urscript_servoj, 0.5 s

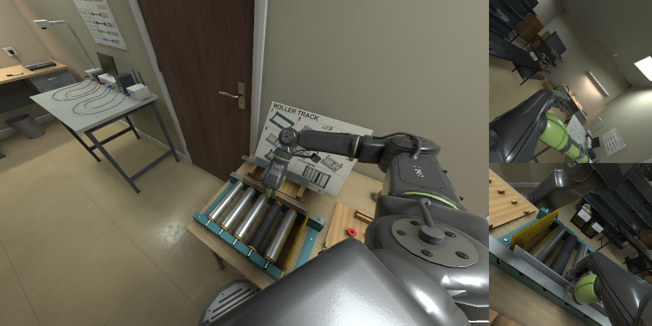R joints 64 66 -82 97 117 -79 -100, 354 -282 84, -1 3 -100, -54 84 3, 0, tips 14 39 124, 23 54 125, 6 53 125, -10 43 56, -22 41 51. L joints -7 104 59 143 47 -97 165, 382 341 622, 99 -15 3, -14 -99 -2, 96, tips 15 12 123, 21 -106 124, 4 -106 125, -13 -107 122, -28 -104 102. Torso joints 458. Base. Head -26 47. Camera 93 -35 627, 61 -30 -73, -43 -90 0
servoj([1.1097, 1.1504, -1.4231, 1.6941, 2.0389, -1.3786, -1.7368]) # right
rq_move(255) # right
set_thumb([0.014, 0.039, 0.124]) # right
set_index([0.023, 0.054, 0.125]) # right
set_middle([0.006, 0.053, 0.125]) # right
set_ring([-0.010, 0.043, 0.056]) # right
set_little([-0.022, 0.041, 0.051]) # right
servoj([-0.1231, 1.8190, 1.0257, 2.4987, 0.8259, -1.6911, 2.8733]) # left
rq_move(0) # left
set_thumb([0.015, 0.012, 0.123]) # left
set_index([0.021, -0.106, 0.124]) # left
set_middle([0.004, -0.106, 0.125]) # left
set_ring([-0.013, -0.107, 0.122]) # left
set_little([-0.028, -0.104, 0.102]) # left
set_torso([0.458])
set_base([0.000, 0.000, 0.0000])
set_head([-0.4488, 0.8194])

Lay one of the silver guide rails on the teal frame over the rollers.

servoj([1.0971, 1.1444, -1.4284, 1.6888, 2.0227, -1.3657, -1.7401]) # right
set_thumb([0.015, 0.046, 0.122]) # right
set_index([0.023, 0.051, 0.124]) # right
set_middle([0.006, 0.050, 0.124]) # right
set_ring([-0.010, 0.042, 0.056]) # right
set_little([-0.021, 0.041, 0.052]) # right
set_base([0.000, 0.000, -0.0001])
